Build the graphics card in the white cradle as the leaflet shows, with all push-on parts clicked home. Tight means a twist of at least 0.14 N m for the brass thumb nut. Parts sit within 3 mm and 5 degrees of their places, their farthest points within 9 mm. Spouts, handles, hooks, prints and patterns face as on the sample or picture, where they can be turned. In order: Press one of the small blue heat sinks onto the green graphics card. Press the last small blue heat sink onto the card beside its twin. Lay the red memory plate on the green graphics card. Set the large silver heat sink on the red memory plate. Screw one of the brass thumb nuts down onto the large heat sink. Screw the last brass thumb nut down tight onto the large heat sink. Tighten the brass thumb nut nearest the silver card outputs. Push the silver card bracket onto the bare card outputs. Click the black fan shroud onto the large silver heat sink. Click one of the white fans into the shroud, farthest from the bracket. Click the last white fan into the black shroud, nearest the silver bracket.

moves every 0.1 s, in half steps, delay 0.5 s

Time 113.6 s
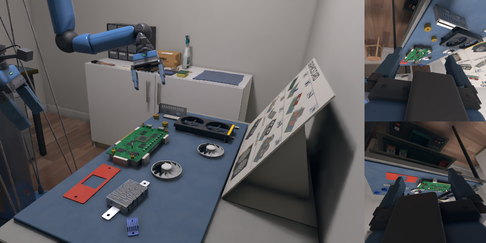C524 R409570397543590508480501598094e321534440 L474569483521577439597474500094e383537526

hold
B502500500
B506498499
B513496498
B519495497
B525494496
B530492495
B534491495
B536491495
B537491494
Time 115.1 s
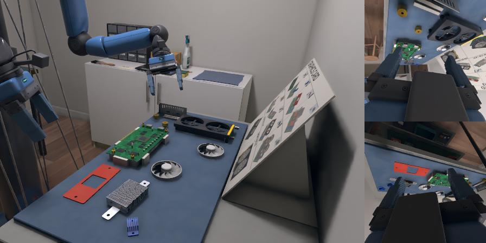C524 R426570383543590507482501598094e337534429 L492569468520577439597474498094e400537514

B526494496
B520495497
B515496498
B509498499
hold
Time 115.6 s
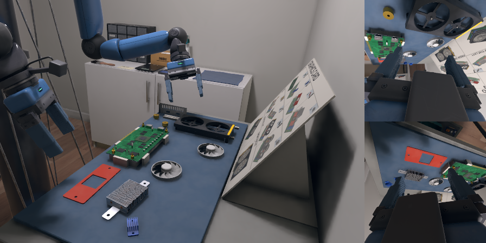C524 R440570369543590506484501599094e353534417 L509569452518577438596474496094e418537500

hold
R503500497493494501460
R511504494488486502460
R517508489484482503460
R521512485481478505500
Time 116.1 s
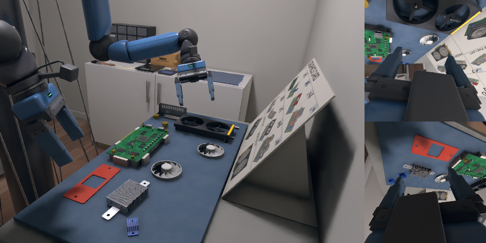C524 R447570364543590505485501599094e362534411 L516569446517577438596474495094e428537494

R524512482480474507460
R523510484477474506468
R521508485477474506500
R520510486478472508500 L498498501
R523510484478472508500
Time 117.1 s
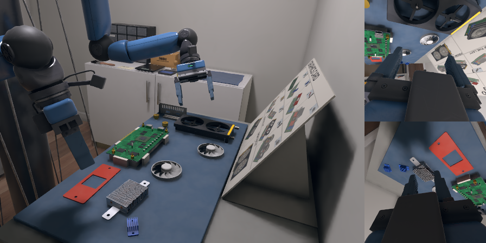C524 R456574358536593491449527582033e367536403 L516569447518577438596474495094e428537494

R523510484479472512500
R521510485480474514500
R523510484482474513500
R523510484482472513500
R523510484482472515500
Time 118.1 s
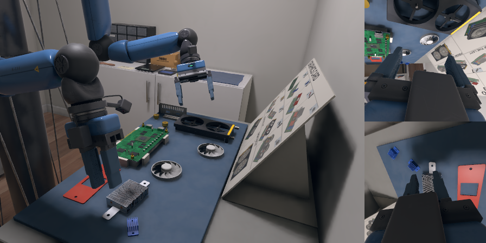C524 R468581348524593472411533531033e380538395 L516569446518577438596474495094e428537494

R521510485484472518500
R521508485484474518500
R520508486487478516500
R517506489490482513500
R514504491492486512500
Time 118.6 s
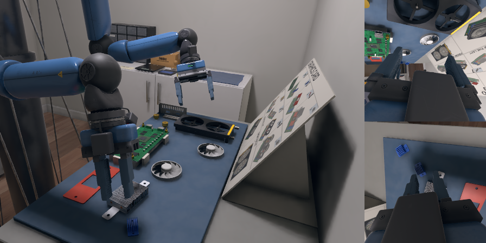C524 R475583344518591462402521503033e388537392 L516569446518577438596474495094e428537494

R511504494493488511500
R505502496
hold
hold
hold
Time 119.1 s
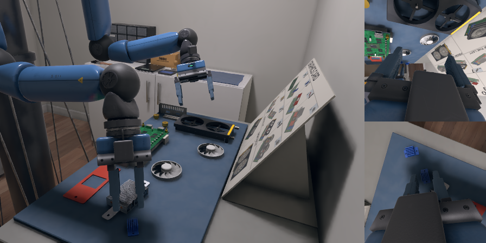C524 R480586340513588454402504480033e395536390 L516569446518577438596474495094e428537494

R500510500
R502520499
R502526499
R500530500
R500524500
R500512500
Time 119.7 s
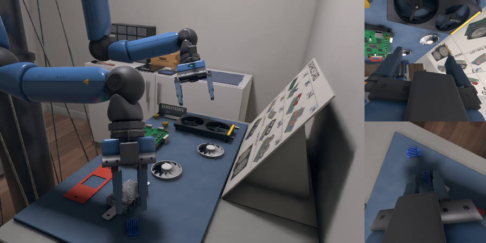C524 R481586339512587453403500476033e398536390 L516569446518577438596474495094e428537494

R500504500
hold
hold
R500500500500500500467
hold
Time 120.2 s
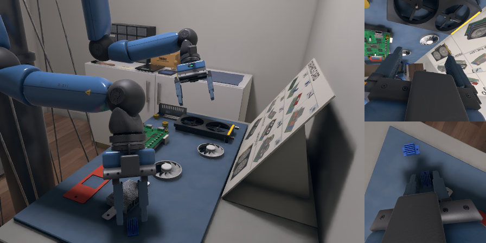C524 R481593339512587453403500476033e398536390 L516569446518577438596474495094e428537494

hold
hold
hold
hold
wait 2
R498488501
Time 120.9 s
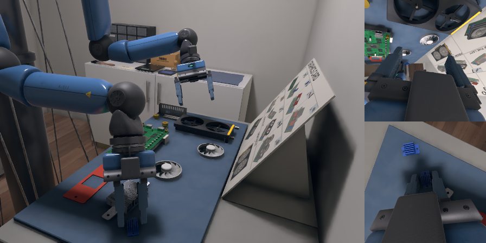C524 R481594339512587453403500476023e398536390 L516569446518577438596474495094e428537494

R498476504500498500500
R497466518500490500500
R495460538500482500500
R492464556500474500500
R489474571500468500500
R489482577500464500500
R487486578500462500500
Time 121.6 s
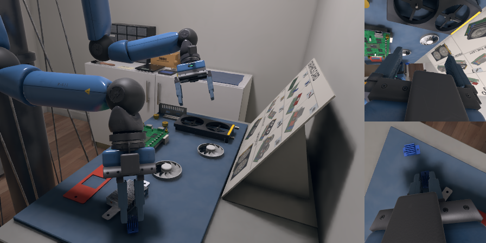C524 R481591339512587453403500475018e398536390 L516569446518577438596474495094e428537494

R488490580500462500500
R488490580500464500500
R488490580500464500500
R488492580500462500500
R488492580500462500500
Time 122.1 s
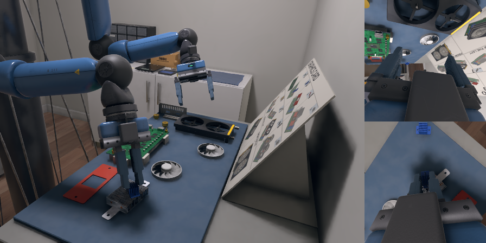C524 R479582358526587458415500448018e383538395 L516569447518577438596474495094e428537494

R488494580503464500500
R489500571503468500500
R490506560500472500500
R492514546500478500500
R496520532500486500500
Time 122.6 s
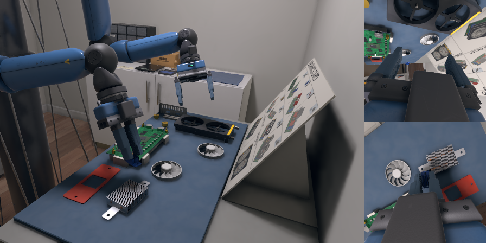C524 R476580378538587468435499424018e374537395 L516569446518577438596474495094e428537494

R498518517500492500500
R499512506
R500506500
hold
hold
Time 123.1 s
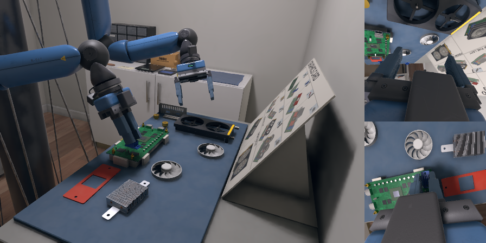C524 R473581396545587480460500409018e368537392 L516569446518577438596474495094e428537494

hold
hold
hold
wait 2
R502504499
R502510499500502500500
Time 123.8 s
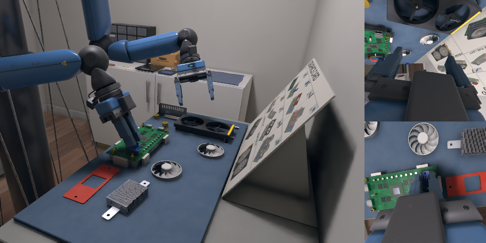C524 R473584398546587481463500407018e368537392 L516569446518577438596474495094e428537494

R500512500
R500510500
R499510498
R499510498
R498508501
R498506501
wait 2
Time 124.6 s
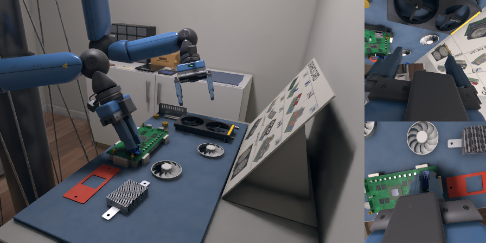C524 R473586398545587481462500407018e368537392 L516569446518577438596474495094e428537494

R500510500
R500516500
R499522498501500502500
R499528498
R499532498
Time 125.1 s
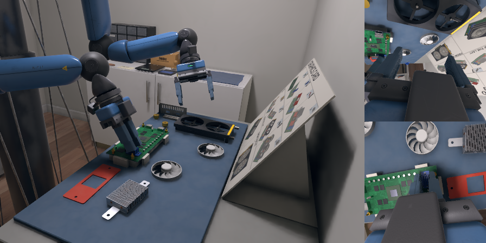C524 R473588398546587481462500408018e368537392 L516569446518577438596474495094e428537494

R499536498
hold
hold
R499526498
R497516500
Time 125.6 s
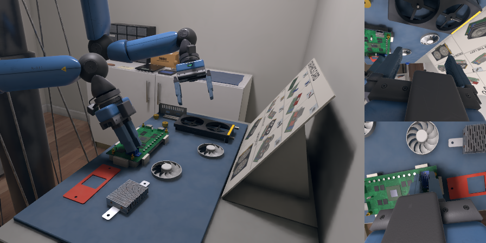C524 R473588398547586481462500408018e368537392 L515569447518576438596474495094e428537494

R497508500
R497502500503500503510
R497500500501500502508
hold
hold
hold
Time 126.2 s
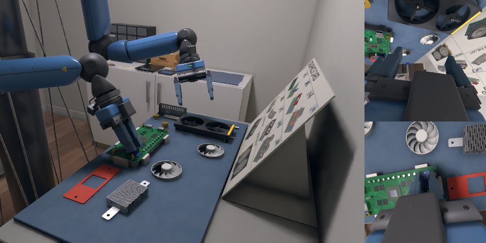C524 R473588398547586481462500407018e368537392 L516569447518577438596474495094e428538494

hold
hold
hold
R500490500
R500480497500498500507
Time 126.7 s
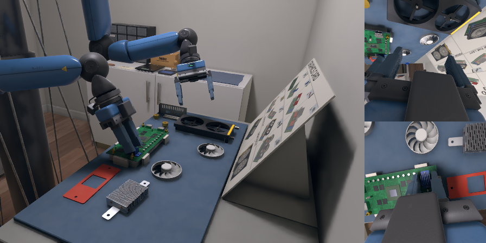C524 R473588398546587481462500408026e368537392 L516569447518577438596474495094e428538494

R504472483500496500500
R510468465501492502500
R518476441500486503500
R523488421500482503500
R527498410500480500500
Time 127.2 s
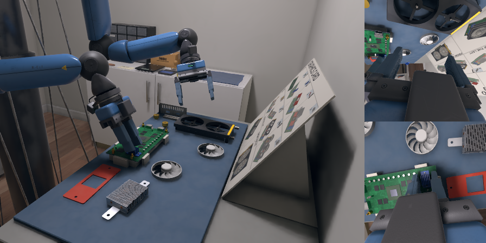C524 R473587398546587482462500407026e368537392 L516569446518577438596474495094e428537494

R527506407500478500500
R527508407498476501500
R527508407498476501500
R525508409500478500500
R525508409500478500500
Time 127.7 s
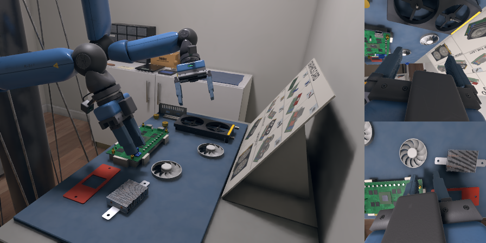C524 R477581383546588488474500404033e370537395 L516569446518577438596474495094e428537494

R527510407499478498500
R527508407499478498500
R525508411499478498500
R523506416499480498500
R519506429499482498500
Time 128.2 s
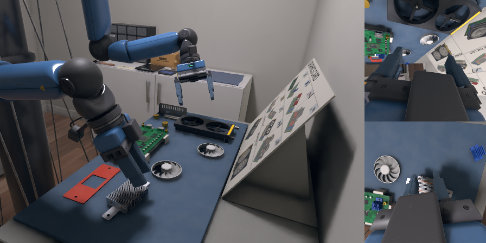C524 R484583357548588499496501400033e383538394 L516569446518577438596474495094e428537494

R515504443499486498500
R511502460499492498500
R508500475499494498500
hold
R500498497
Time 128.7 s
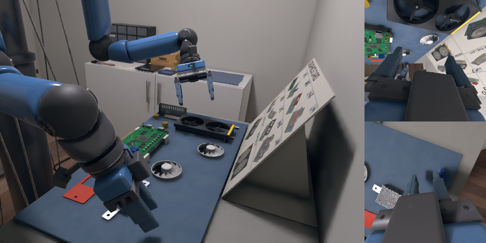C524 R491586332548587509516501401033e400534380 L516569446518577438596474495094e428537494

hold
hold
R498510501
R500522503
R500530503
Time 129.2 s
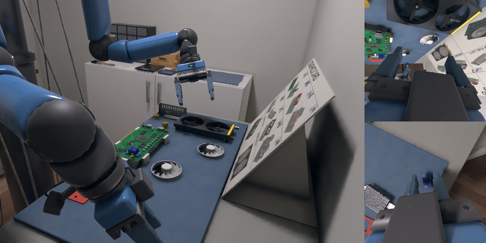C524 R494586324549587511523500403033e406531372 L516569446518577438596474495094e428537494

R500530500
R500522500
R500512500
hold
hold
R500500500500500500467
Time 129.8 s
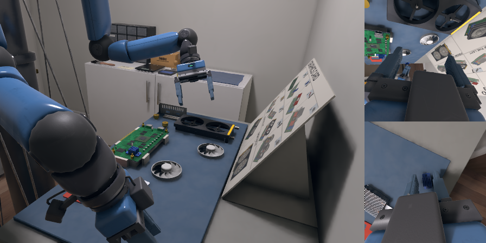C524 R494591325548587512523500403033e406531372 L516569446518577438596474495094e428537494

hold
hold
hold
hold
hold
hold
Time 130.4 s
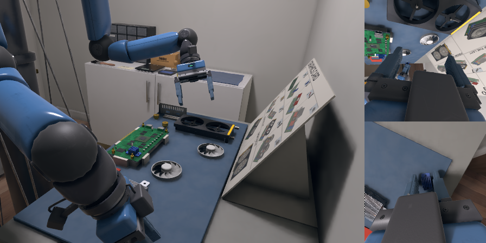C524 R494594325548587511523500403033e407531371 L516569446518577438596474495094e428537494

hold
R498488501
R498478504500502500500
R493468519500506500500
R485460538500508500500
R476464562500514500500
R470474582502518499500
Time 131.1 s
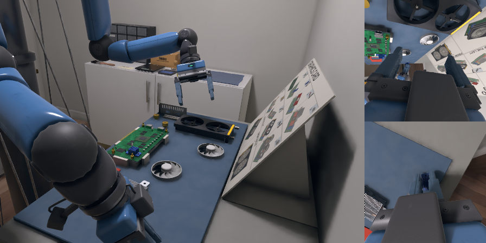C524 R494594325548587512523500403018e407531371 L516569446518577438596474495094e428537494

R464482595502520499500
R463488596500522500500
R463490596500522500500
R464492595502522499500
R463492596502522499500
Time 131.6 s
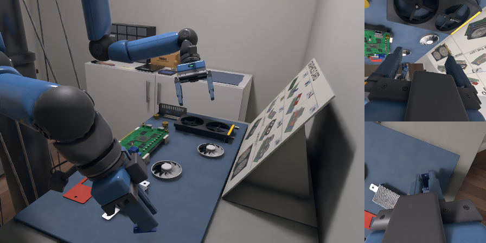C524 R490585335549587507514500401018e400534379 L516569446517577438596474495094e428537494

R463492596500520500500
R463492596501520502500
R464492595503522500500
R465492592502522499500
R466494588502520499500
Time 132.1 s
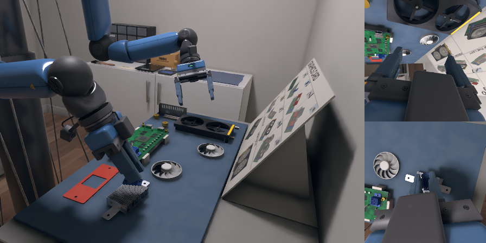C524 R480581362550587496493500400018e380538396 L516569446517577438596474495094e428537494

R472500576503516500500
R477508560501514502500
R485518541501510502500
R490524529501506502500
R494520515500504500500
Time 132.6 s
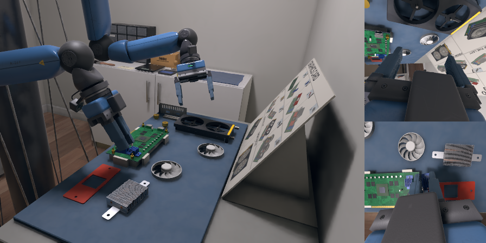C524 R470579388548586486473500404018e362536395 L516569446518577438596474495094e428537494

R498512507
R498506501
hold
hold
R500504500
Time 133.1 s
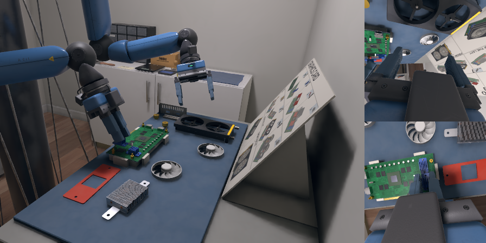C524 R465583401546587481463500407018e361535389 L516569446518577438596474495094e428537494

R500510500
R500512500
R500510500
R500510500
R500510500
R500508500
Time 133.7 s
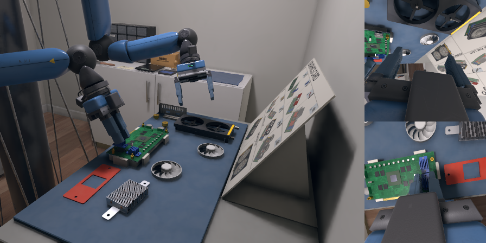C524 R464584401546587481463500407018e361535389 L516569446518577438596474495094e428537494

R500504500
hold
hold
R498510501
R498516501
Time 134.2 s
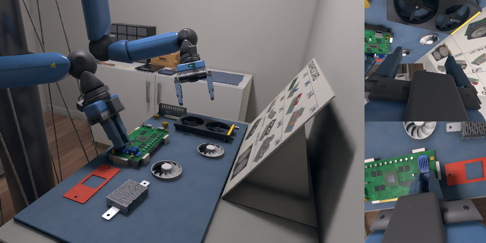C524 R465587401546587481463500407018e361535389 L516569446518577438596474495094e428537494

R499522498
R499528498
R499534498
R499538498
hold
hold
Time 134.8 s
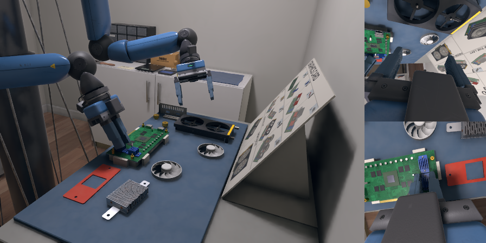C524 R465588401547586481462500407018e361535389 L516569446518577438596474495094e428537494

hold
R499526498
R499516498
R499508498
R497502500503500503510
R497500500501500502508
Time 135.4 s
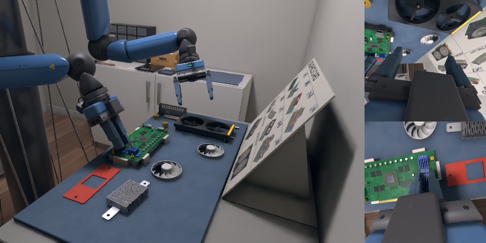C524 R465588401548585481463500407018e361535388 L515569447518576438596474495094e428537494

hold
hold
hold
hold
hold
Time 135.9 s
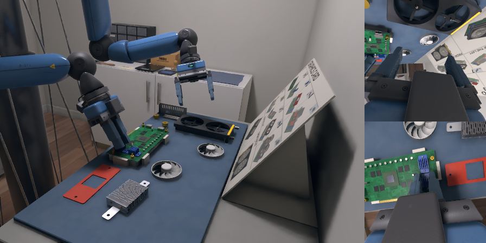C524 R465588401547586481463500407018e361535388 L516569447518577438596474495094e428538494

hold
R500488500
R499478498500496503540
R498476494499488506540
R495480488498480507540
R493484482498472510540
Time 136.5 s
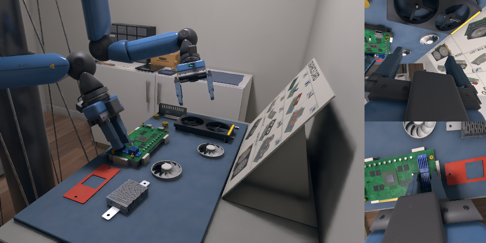C524 R464588401547586481463500407026e360535389 L516569446518577438596474495094e428538494

R492490478499468511540
R492494478499466511536
R491498479498464510500
R491500479499462508500
R489502478501462507500
